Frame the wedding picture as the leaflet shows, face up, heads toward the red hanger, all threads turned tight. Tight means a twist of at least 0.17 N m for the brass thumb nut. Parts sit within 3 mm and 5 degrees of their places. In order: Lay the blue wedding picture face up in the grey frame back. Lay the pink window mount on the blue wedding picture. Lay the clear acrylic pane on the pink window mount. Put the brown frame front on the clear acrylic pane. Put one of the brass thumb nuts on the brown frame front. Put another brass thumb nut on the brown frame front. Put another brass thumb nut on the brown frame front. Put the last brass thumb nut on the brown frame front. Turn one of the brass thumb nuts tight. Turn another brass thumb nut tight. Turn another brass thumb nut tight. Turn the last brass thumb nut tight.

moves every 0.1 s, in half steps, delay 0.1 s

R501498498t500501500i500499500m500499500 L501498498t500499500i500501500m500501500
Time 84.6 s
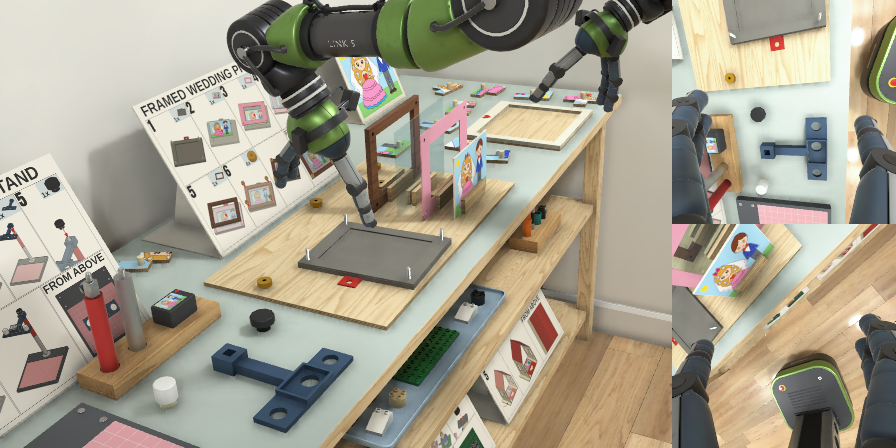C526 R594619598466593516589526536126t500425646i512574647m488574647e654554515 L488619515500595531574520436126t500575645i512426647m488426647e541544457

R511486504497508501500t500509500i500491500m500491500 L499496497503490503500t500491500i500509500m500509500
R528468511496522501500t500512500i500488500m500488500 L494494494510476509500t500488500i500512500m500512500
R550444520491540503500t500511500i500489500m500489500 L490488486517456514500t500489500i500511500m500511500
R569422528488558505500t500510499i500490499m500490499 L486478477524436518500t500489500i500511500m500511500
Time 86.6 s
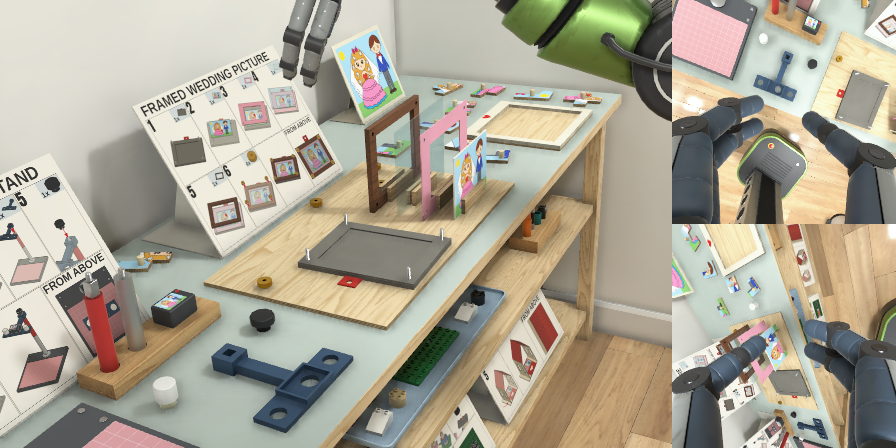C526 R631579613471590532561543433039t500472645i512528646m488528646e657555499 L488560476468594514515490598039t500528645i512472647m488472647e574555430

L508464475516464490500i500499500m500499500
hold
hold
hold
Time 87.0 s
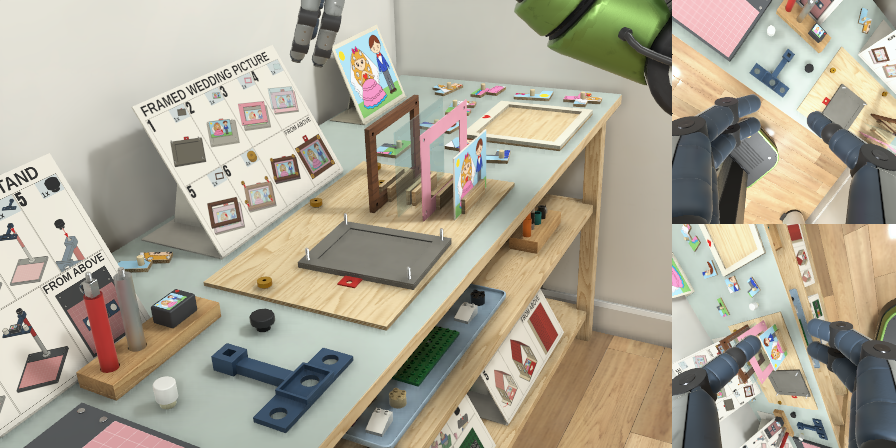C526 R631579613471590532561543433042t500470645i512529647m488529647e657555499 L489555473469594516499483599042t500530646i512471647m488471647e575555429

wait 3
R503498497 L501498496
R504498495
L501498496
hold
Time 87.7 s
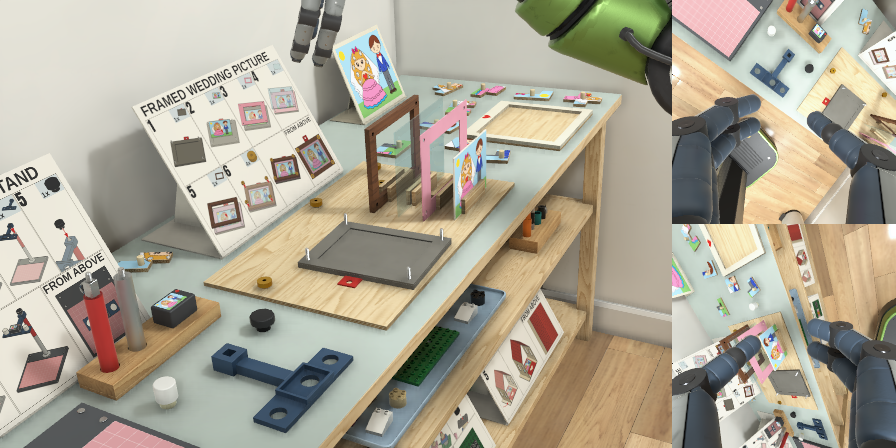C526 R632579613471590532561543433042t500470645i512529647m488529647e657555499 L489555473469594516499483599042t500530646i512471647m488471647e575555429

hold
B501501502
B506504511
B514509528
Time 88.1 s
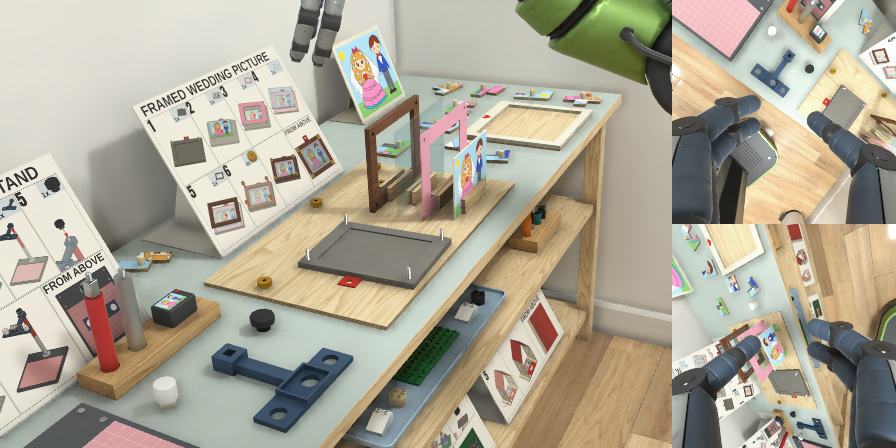C526 R629579613470590531562543434042t500470645i512529647m488529647e656555499 L489555471469594515498483599042t500530646i512471647m488471647e574555429

B523516546
B530521558
B533524564
B532523563
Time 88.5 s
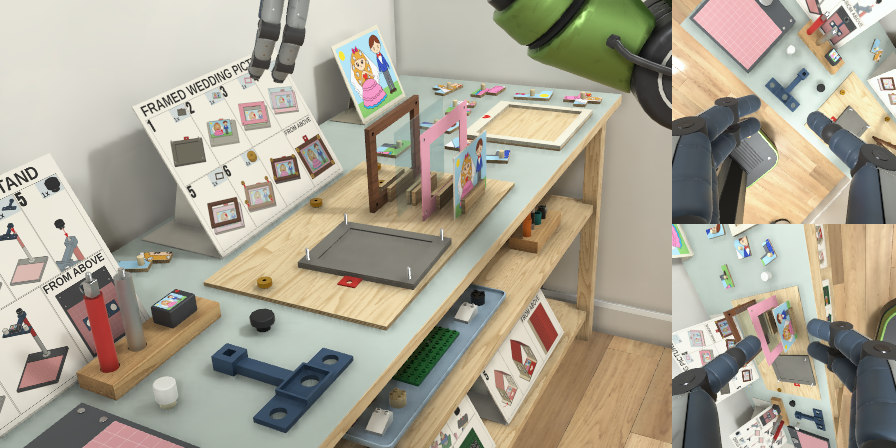C526 R597579614466590527570543443042t500470645i512529647m488529647e641555504 L476555455467594511485483597042t500530646i512471647m488471647e568555425

B528520556
B521515542
B512509524
hold
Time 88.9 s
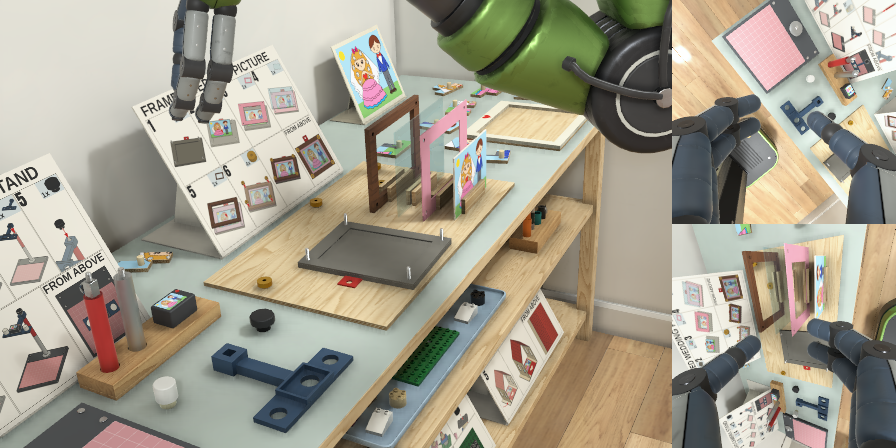C526 R557579608464590522578543454042t500470645i512529647m488529647e616555507 L462556433467594506470483594042t500530646i512471647m488471647e558555417

hold
hold
hold
hold
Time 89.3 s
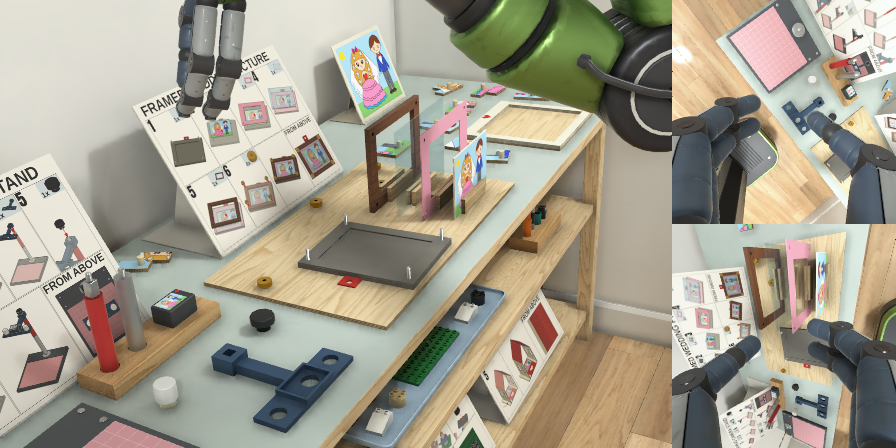C526 R560579609463590522578543454042t500470645i512529647m488529647e616555508 L464555434466594506470483594042t500530646i512471647m488471647e558555417

hold
hold
hold
hold
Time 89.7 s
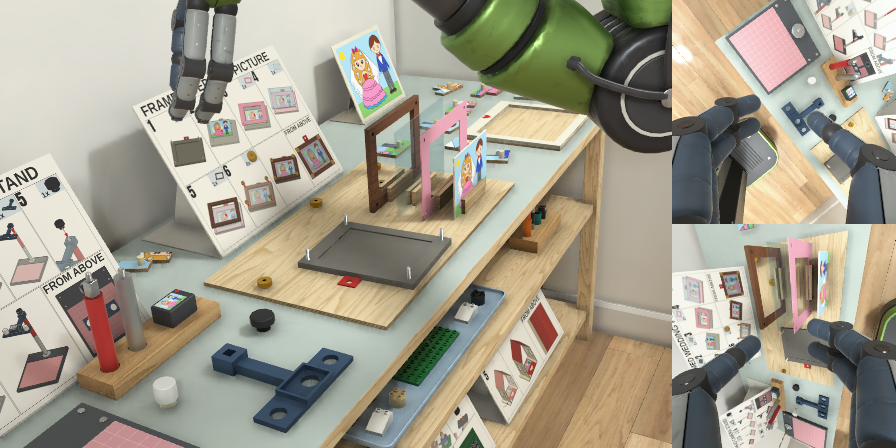C526 R558579609463590522578543454042t500470645i512529647m488529647e616555508 L463555433466594506470483594042t500530646i512471647m488471647e558555417

hold
hold
hold
hold
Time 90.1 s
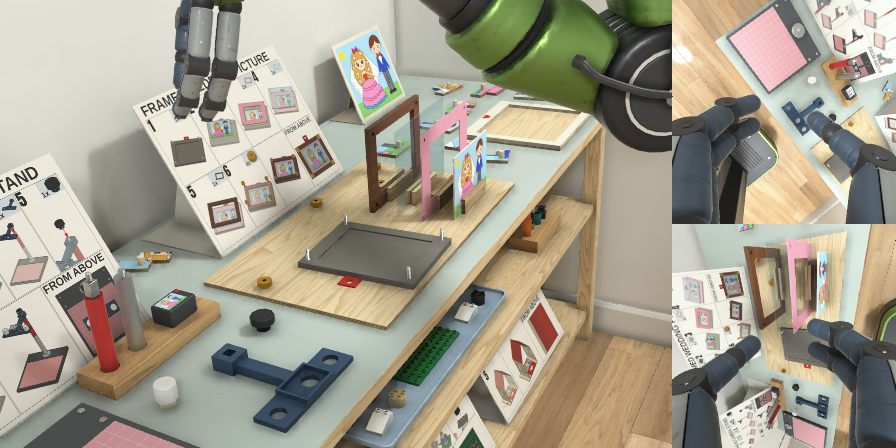C526 R559579609463590522578543454042t500470645i512529647m488529647e616555508 L463555434466594506470483594042t500530646i512471647m488471647e558555417

R501500498 L501502498
R503508499e500510500 L503508497e500510500
R504520499e500522500 L505520497e500522500
R503534499e500538500 L504534499e498538499
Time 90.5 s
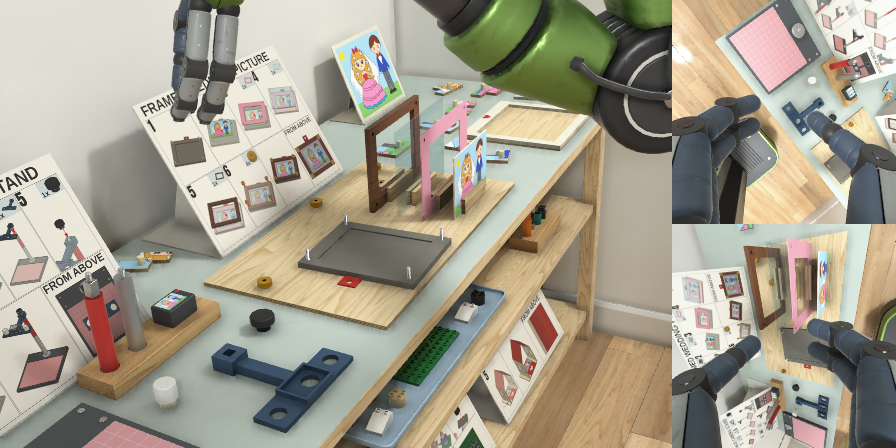C526 R559580609463590522578543454042t500470645i512529647m488529647e616556508 L463556433466594506470483594042t500530646i512471647m488471647e558556417

R503548499e500548500 L503546499e500548500
R501558498e501554498 L500560500e504554501
R501566498e501556498 L501568498e508556501
R501562498e501556498 L503564499e506556500
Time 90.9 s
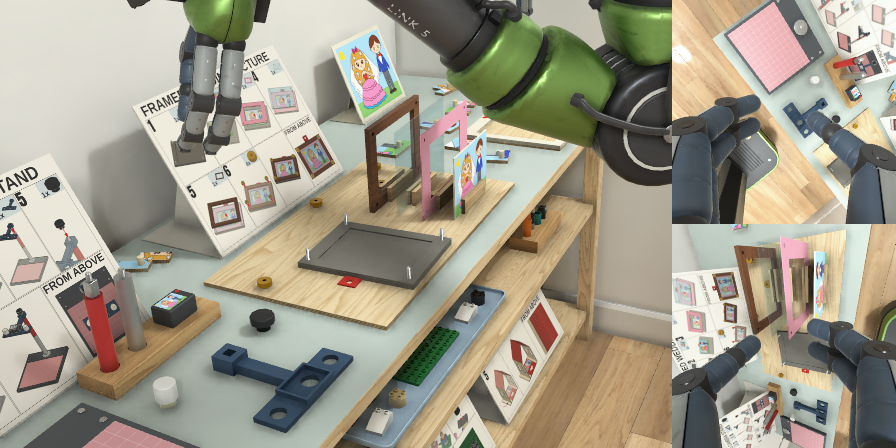C526 R559589609463590522578543454042t500470645i512529647m488529647e616564508 L463566434466594506470483594042t500530646i512471647m488471647e559564417

R503558499e501556498 L503558499e502556501
R503554499e500556500 L503552499e498556499
R503554499e500556500 L503554499e498556499
R503556499e500556500 L501554498e500556500
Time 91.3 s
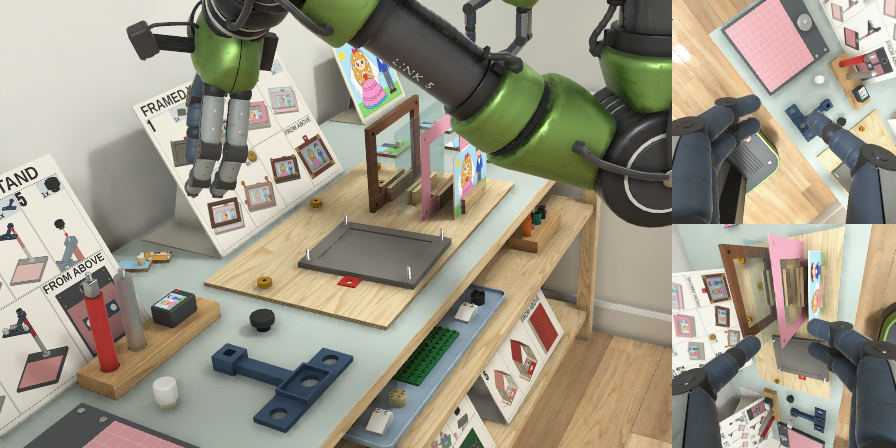C526 R559598609463590522578543454042t500470645i512529647m488529647e616571507 L463574433466594506470483594042t500530646i512471647m488471647e559571417

R503556499e500554500 L501556498e500554500
R503554499e500554500 L501554498e500554500
R501552498e500554500 L503554499e500554500
R501552498e500554500 L503552499e500554500
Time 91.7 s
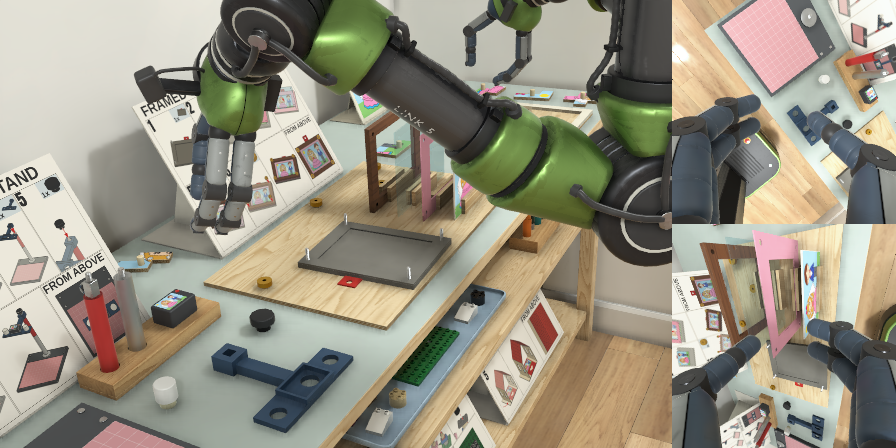C526 R559608609463590522578543454042t500470645i512529647m488529647e616583507 L463585433466594506470483594042t500530646i512471647m488471647e559583417

R501550498e500554500 L503550499e498554499
R503552499e500554500 L503552499e498554499
R503552499e499554502 L503550499e498554499
R503552499e499554502 L503552499e498554499
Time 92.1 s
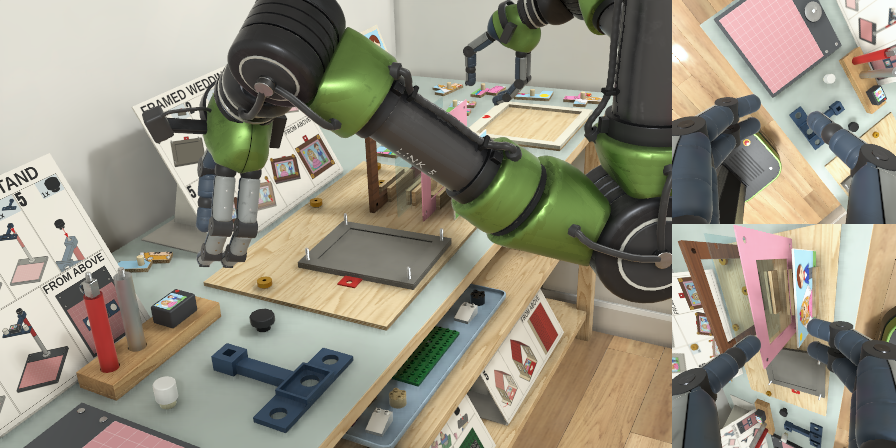C526 R559617609463590522578543454042t500470645i512529647m488529647e616592507 L463594433466594506470483594042t500530646i512471647m488471647e559592417

R501552498e499554502 L503552499e498554499
R500552500e499554502 L501554498e498554499
R500550500e499554502 L501550498e498554499
R502542501e499554502 L501542498e492554499
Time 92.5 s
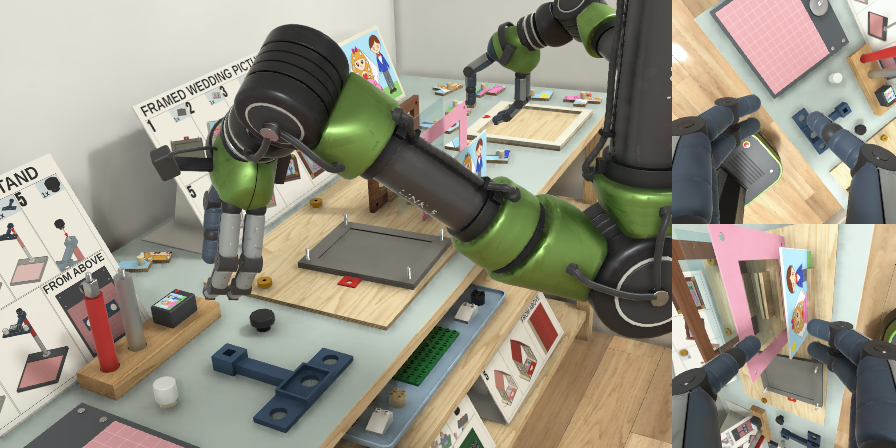C526 R559626609463590522578543454042t500470645i512529647m488529647e616601507 L463602433466594506470483594042t500530646i512471647m488471647e559601417

R503530499e499544502 L502530501e492544499
R503516499e499528502 L502518501e494528500
hold
hold
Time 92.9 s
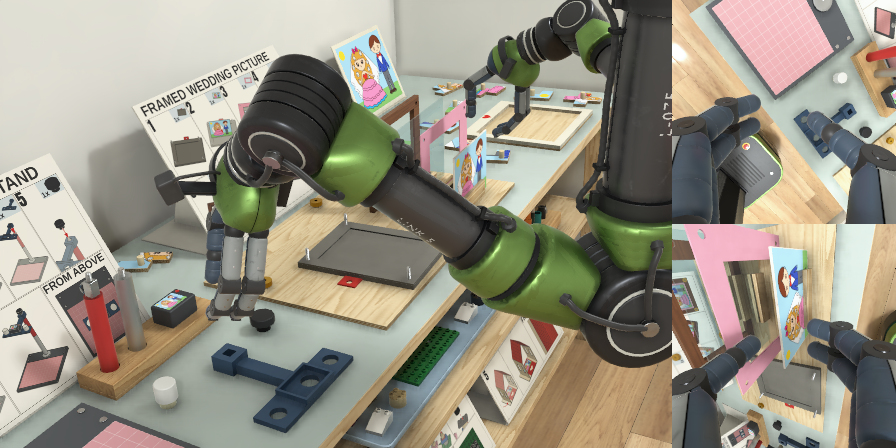C526 R559630609463590522578543454042t500470645i512529647m488529647e616606508 L463606434466594506470483594042t500530646i512471647m488471647e558606417

hold
Rt500491500i500492500m500492500
Rt500490500i500487498m500487498
Rt500491500i500483495m500483495
Ri500483494m500483494
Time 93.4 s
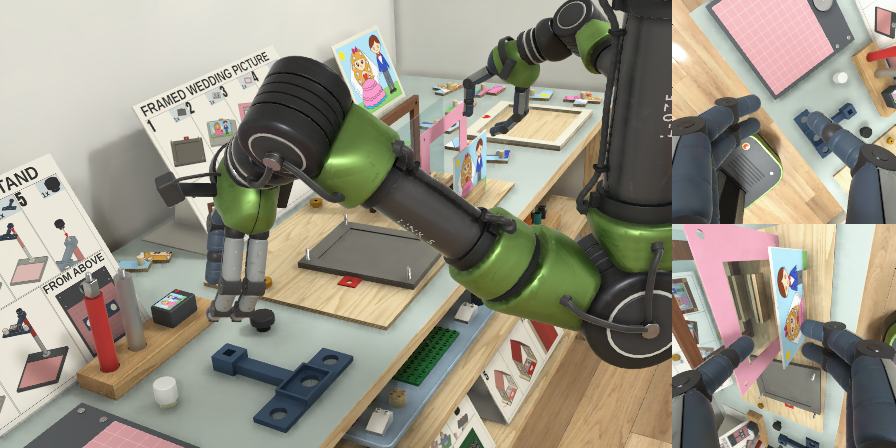C526 R559630609463590522578543454039t500461645i512518645m488518645e616606508 L463606434466594506470483594042t500530646i512471647m488471647e558606417

Ri500484493m500484493
Ri500485492m500485492
Ri500485492m500485492
Ri500487493m500487493
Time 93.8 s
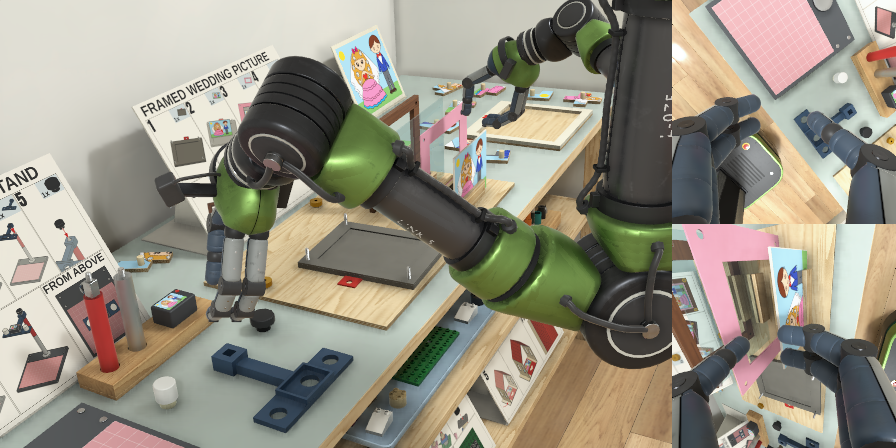C526 R559630609463590522578543454024t500460645i512501637m488501637e616606508 L463606434466594506470483594042t500530646i512471647m488471647e558606417

hold
hold
hold
R494518504
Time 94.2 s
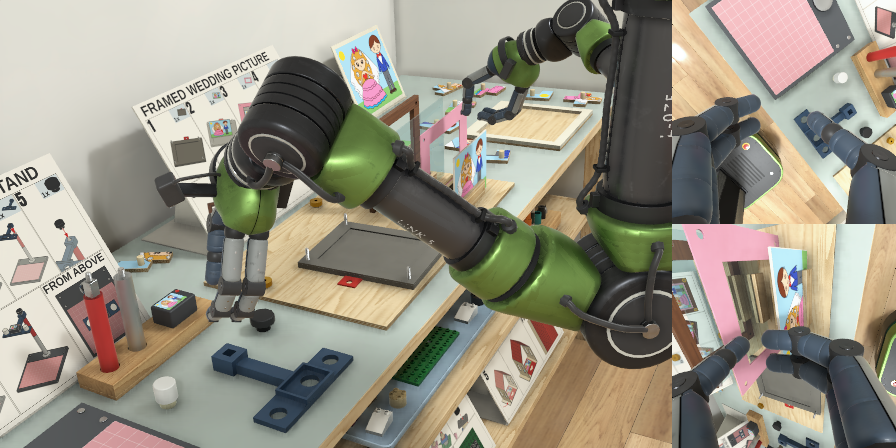C526 R559630609463590522578543454014t500460645i512491632m488491632e616606508 L463607434466594506470483594042t500530646i512471647m488471647e558606417

R487538508
R484558510
R487566508
R492562504
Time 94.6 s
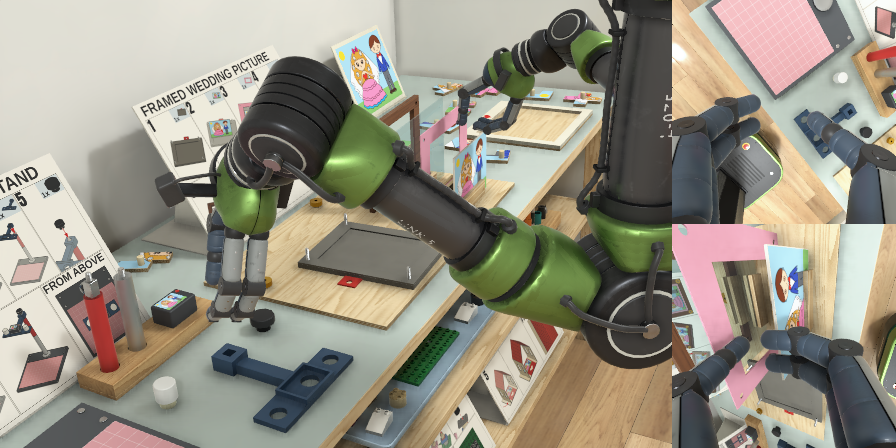C526 R556638610463590522578543454014t500460645i512491632m488491632e616606509 L463607434466594506470483594042t500530646i512471647m488471647e558606417

R495554503
R497542501
R497532501
R497518501
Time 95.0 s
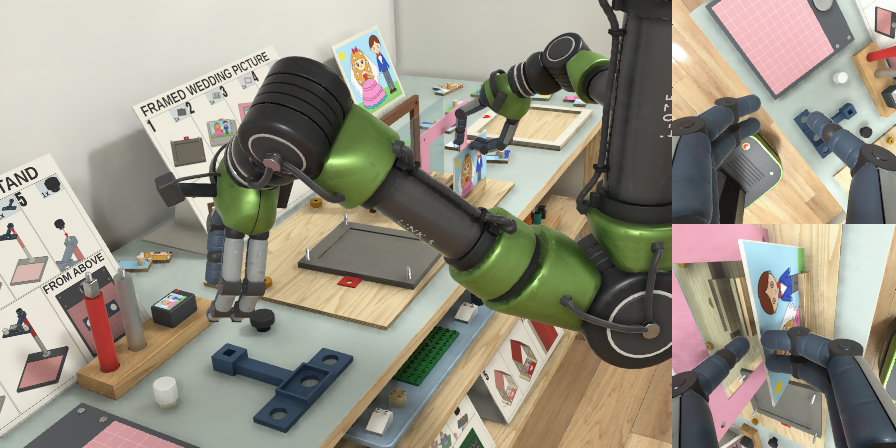C526 R556646611463590522578543454014t500460645i512491632m488491632e616606509 L463607434466594506470483594042t500530646i512471647m488471647e558606417

hold
hold
hold
Rt500510500
Rt500513502
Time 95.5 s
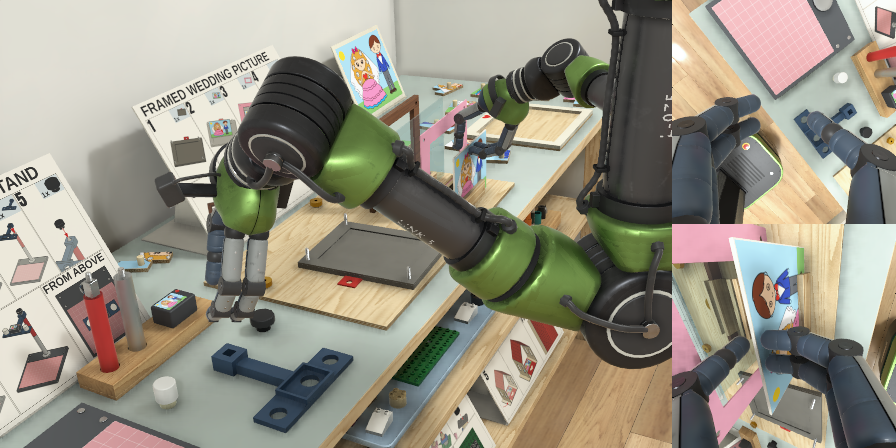C526 R555647611463590522578543454012t500461645i512491632m488491632e616606509 L463607434466594506470483594042t500530646i512471647m488471647e558606417

Rt500516501
Rt500516500
Rt500517498
Rt500518497
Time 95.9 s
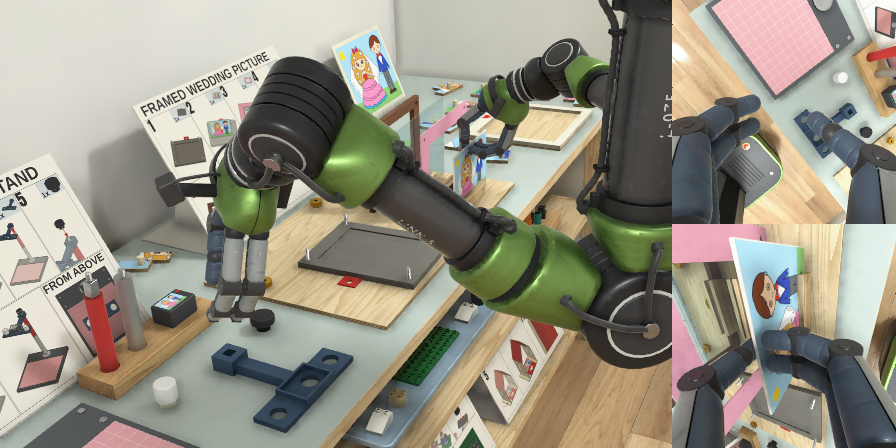C526 R555647611463590522578543454000t500478647i512491632m488491632e616606509 L463607434466594506470483594042t500530646i512471647m488471647e558606417

Rt500519495i500499499m500499499
Rt500519494i500497497m500497497
Ri500494496m500494496
Ri500491494m500491494
Ri500489493m500489493
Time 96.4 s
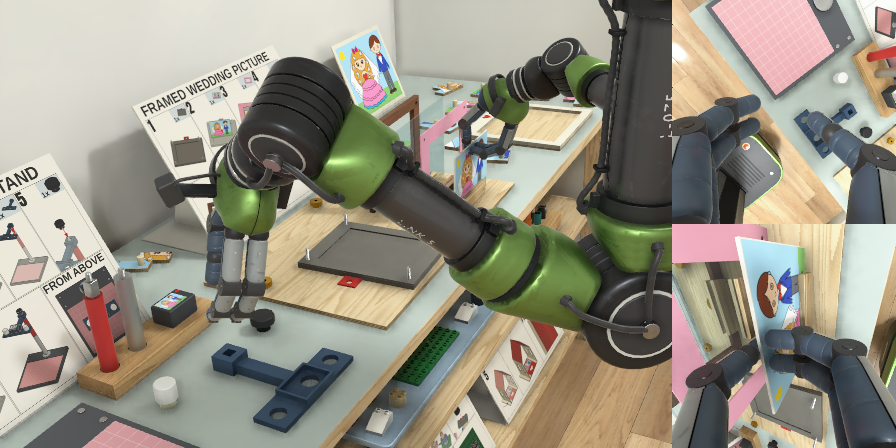C526 R555647611463590522578543454000t500481647i512493632m488493632e616606509 L463607433466594506470483594042t500530646i512471647m488471647e558606417

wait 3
R503478499
R503452499
R500426500
R500418494501498498500
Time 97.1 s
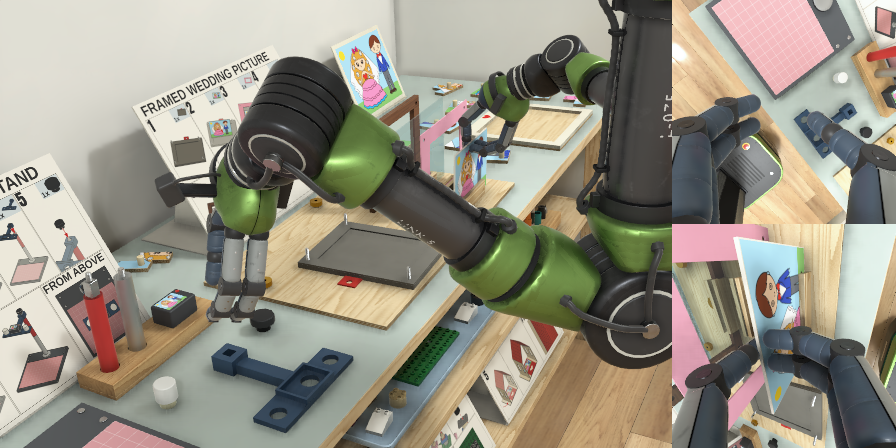C526 R555643611463590522578543454000t500481647i512492633m488492633e616606509 L463607434466594506470483594042t500530646i512471647m488471647e558606417

R498424468505488491500
R494440435510476482500
R488456400514462475500
R483466377514454469500
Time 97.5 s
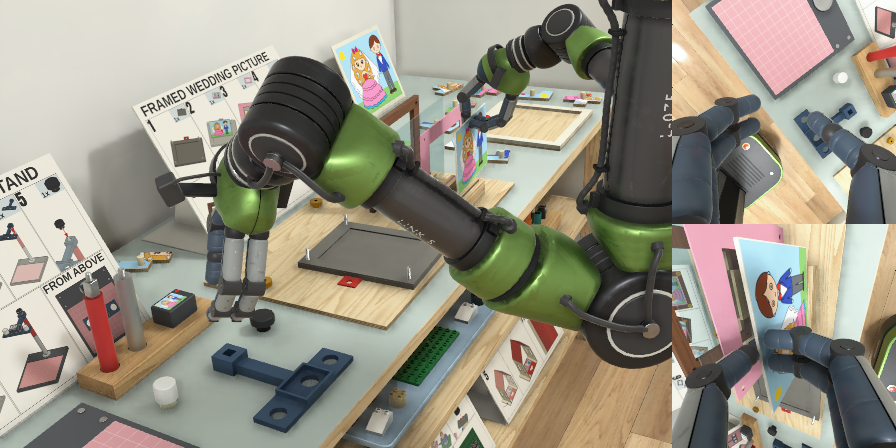C526 R554631605467592522584540462000t500481647i512492633m488492633e617606506 L463607434466594506470483594042t500530646i512471647m488471647e558606417

R474474366515446467500
R464478362514440464500
R452486367514434463500
R441492376517430461500
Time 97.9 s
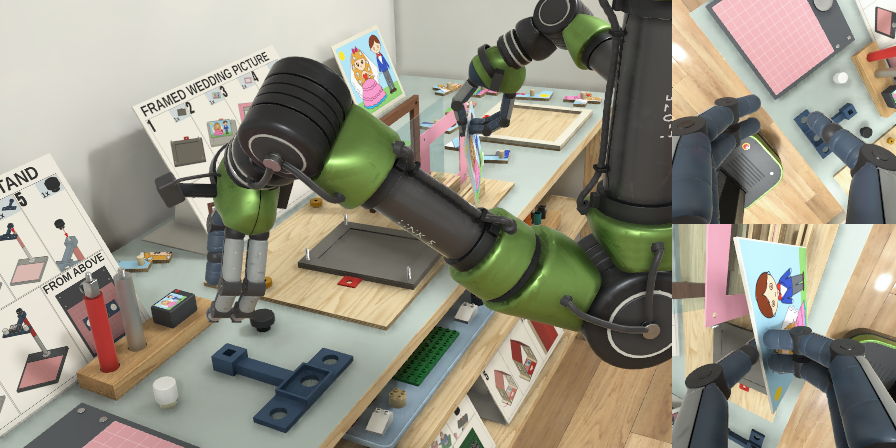C526 R551627586477595522596526488000t500481647i512492633m488492633e622605501 L463607433466594506470483594042t500530646i512471647m488471647e558606417

R429502393518428457500
R419514413519428454500
R409528437521432448500
R400540453525436443500
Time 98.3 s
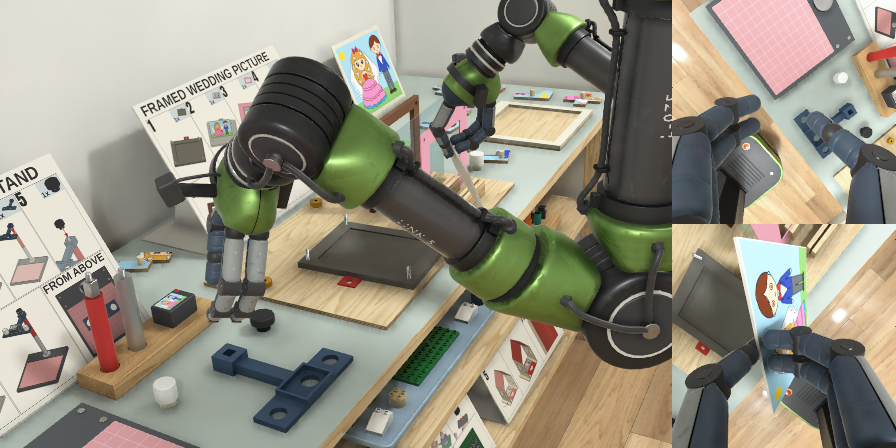C526 R540627568491596526596502528000t500480647i512492633m488492633e622606506 L463607433466594506470483594042t500530646i512471647m488471647e558606417

R390550469528442440500
R385558478529450436500
R384570482532456433500
R388580481534462433500
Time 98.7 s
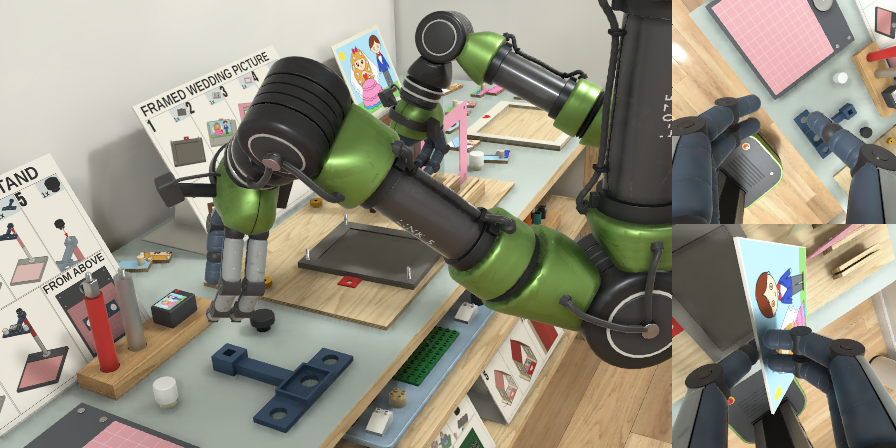C526 R521637562516589543571460557000t500480647i512492633m488492633e598605518 L463607434466594506470483594042t500530646i512471647m488471647e558606417

R401590481535468438500
R416594479534472446500 L503498499
R436584484529478457500
R454568487521482469500
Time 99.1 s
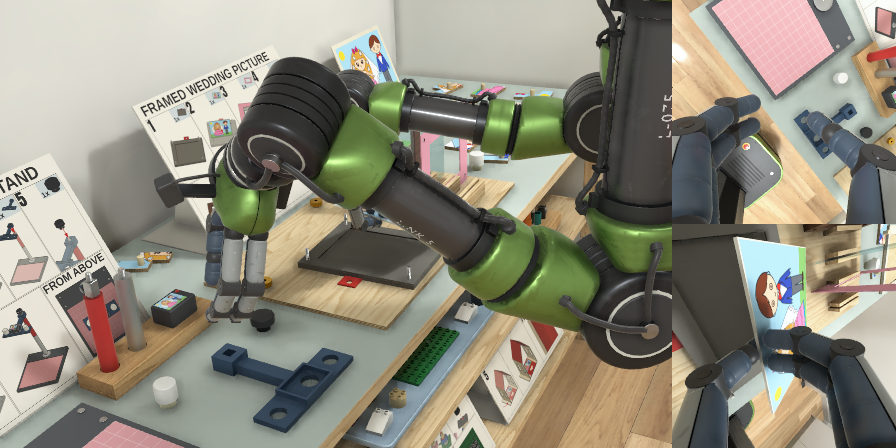C526 R504651560536568564540427556000t500480647i512492633m488492633e575597519 L463607433466594506470483594042t500530646i512471647m488471647e558606417

R475542492512488483500
hold
hold
hold
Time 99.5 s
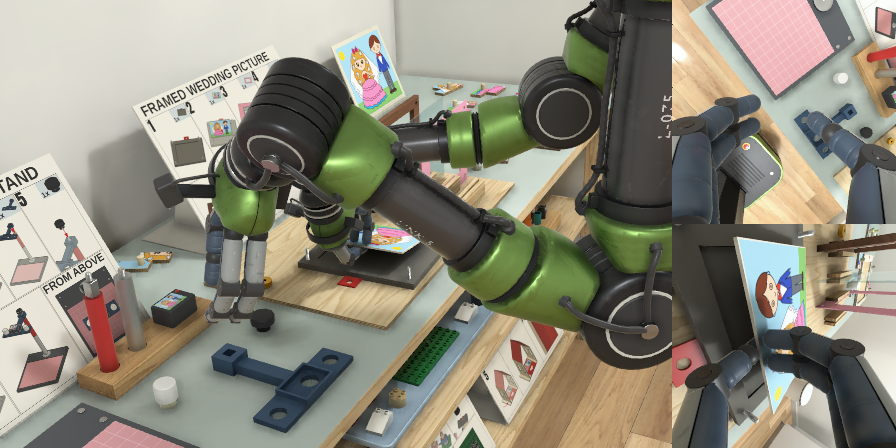C526 R500658559538559571528419552000t500480647i512492633m488492633e568593518 L463607433466594506470483594042t500530646i512471647m488471647e558606417

hold
hold
hold
hold
R501500503
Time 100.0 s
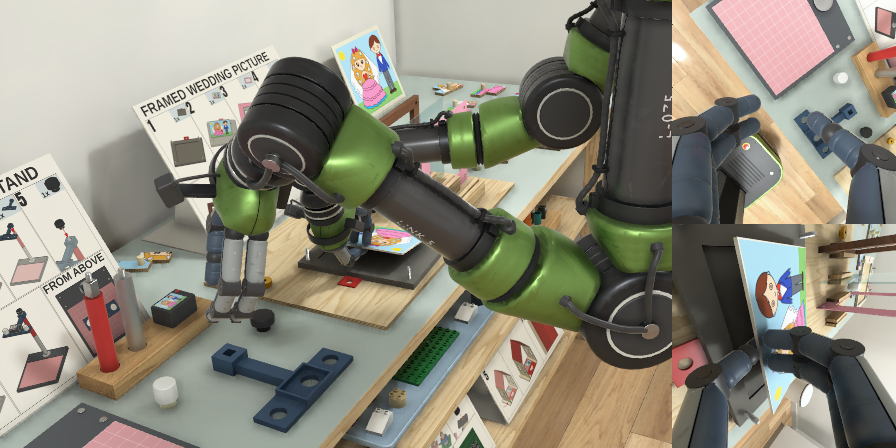C526 R500658559538560571528420553000t500480647i512492633m488492633e568593518 L463607433466594506470483594042t500530646i512471647m488471647e558606417

hold
hold
R502498501
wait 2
R504506499497500501500
R504512499497502503500
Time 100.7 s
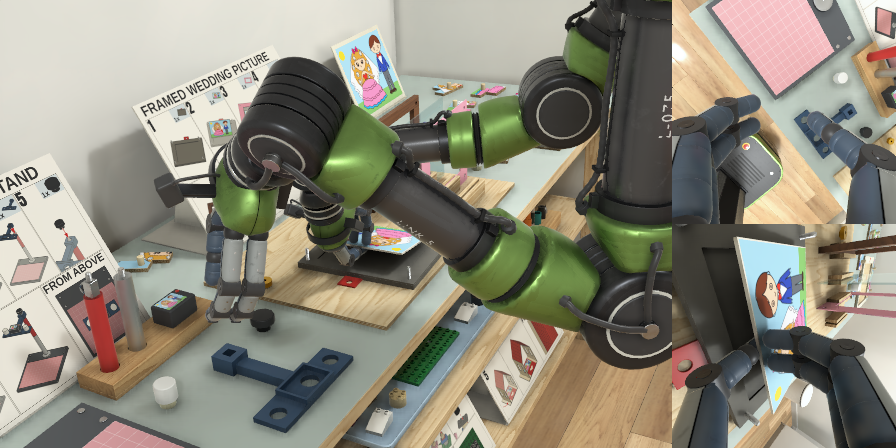C526 R500658559538560571528420553000t500480647i512492633m488492633e568593518 L463607433466594506470483594042t500530646i512471647m488471647e558606417

R506514502496502505500
R505512504497500503500
R504506506
R504502506
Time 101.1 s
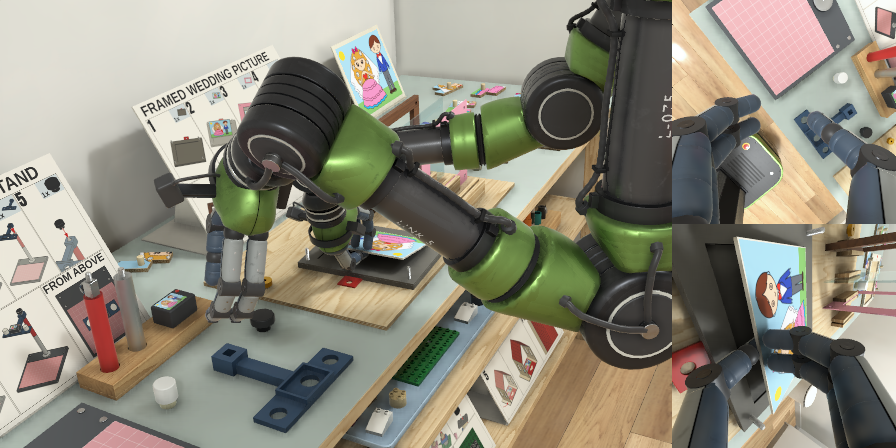C526 R500661559537562569530421554000t500480647i512492633m488492633e569594519 L463607433466594506470483594042t500530646i512471647m488471647e558606417

hold
hold
Rt500501500i500507506m500507506
Rt500501500i500515509m500515509
Rt500501500
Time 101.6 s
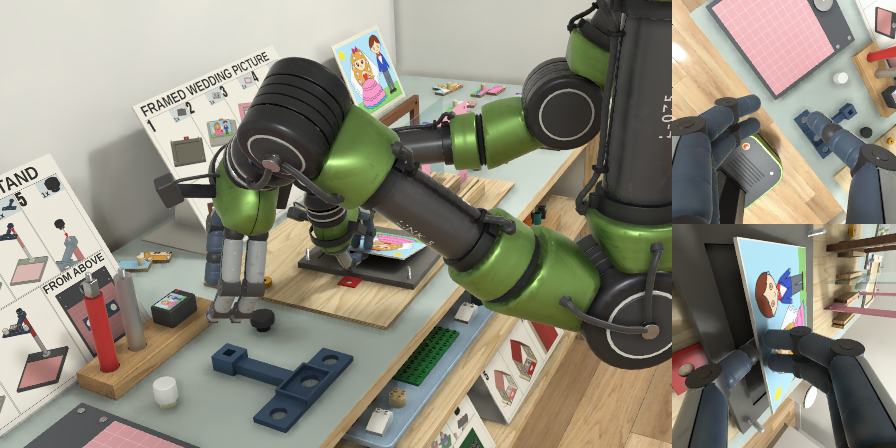C526 R500661560537562569530422555000t500480648i512494634m488494634e569594519 L463607433466594506470483594042t500530646i512471647m488471647e558606417

Ri500516508m500516508
Ri500515506m500517507
Ri500514504m500515505
Ri500512502m500513502
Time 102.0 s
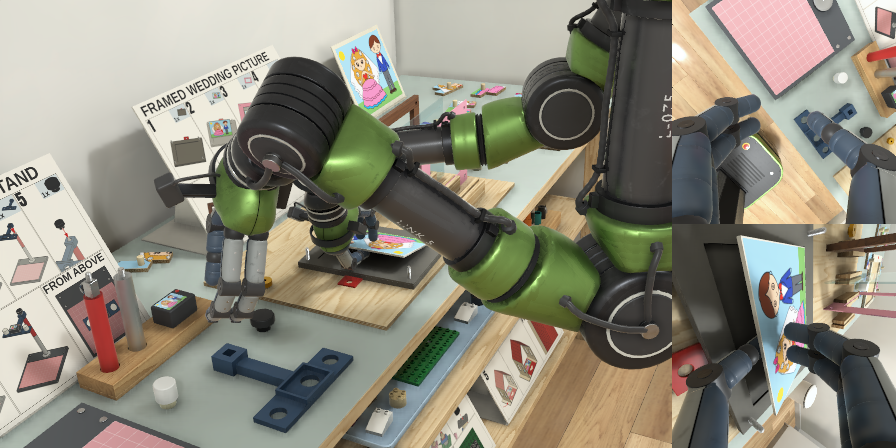C526 R501661560537562569530422554016t500481648i512513645m488514645e569594519 L463607433466594506470483594042t500530646i512471647m488471647e558606417

Ri500511500m500511500
Ri500511500m500511500
Ri500509500m500510500
hold
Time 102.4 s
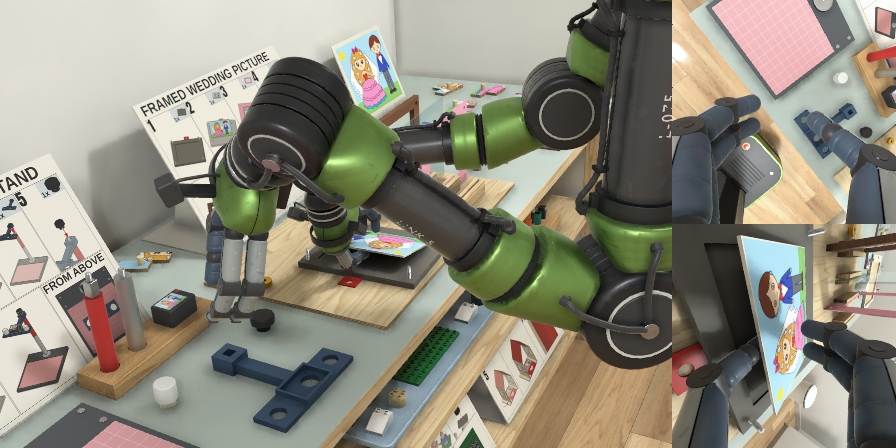C526 R501661560537562569530422554029t500481648i512527646m488528646e569594519 L463607433466594506470483594042t500530646i512471647m488471647e558606417

hold
hold
hold
R503498503482500509500
R506498506465500518500
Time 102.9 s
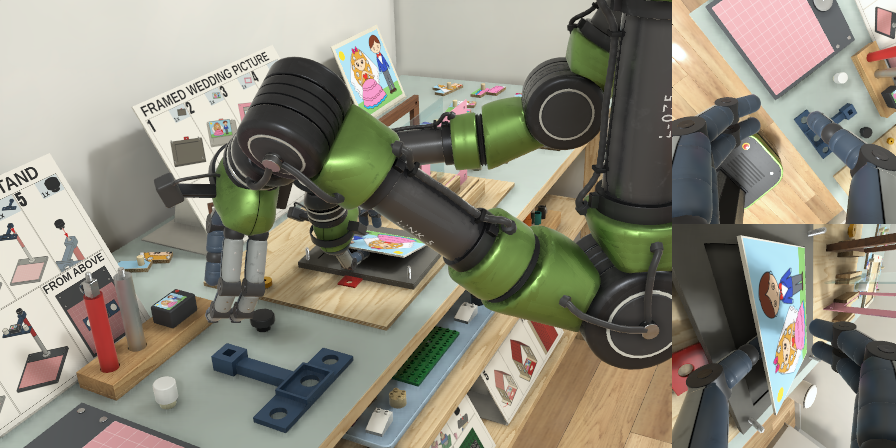C526 R501661560537562569530422555034t500481648i512530646m488533646e569594519 L463607433466594506470483594042t500530646i512471647m488471647e558606417

R507500511447500529500
R509502511439500533500
R507500511447500529500
R504500506459500523500
